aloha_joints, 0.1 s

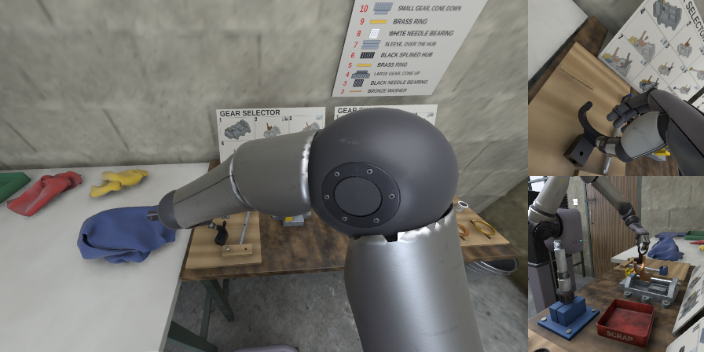R joints 149 -10 51 104 -69 -57 114, 433 104 92, 0 0 -100, 94 -35 0, 24, tips 13 21 104, 18 57 105, 3 58 105, -11 58 102. Torso joints 658. Base. Camera 134 -7 519, 75 -6 -66, -7 -100 0
[2.604, -0.180, 0.890, 1.824, -1.204, -0.990, 1.982, 0.29, 0.013, 0.021, 0.104, 0.018, 0.057, 0.105, 0.003, 0.058, 0.105, -0.011, 0.058, 0.102, 0.658, 0.000, 0.000, 0.000]

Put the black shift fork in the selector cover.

[2.555, -0.217, 0.863, 1.843, -1.269, -0.951, 2.066, 0.30, 0.013, 0.021, 0.104, 0.018, 0.057, 0.105, 0.003, 0.058, 0.105, -0.011, 0.058, 0.102, 0.659, 0.000, 0.000, 0.000]
